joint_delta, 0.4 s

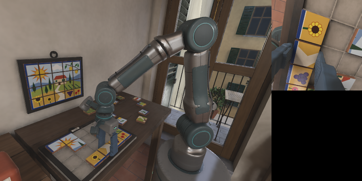R joints -39 9 125 -3 44 133, 355 249 889, 5 -1 -100, 100 -4 5, 55. Torso joints 46. Base. Camera 27 610 1332, 44 -83 -35, -86 -50 10

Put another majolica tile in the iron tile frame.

R501501500500500504515 B500500500
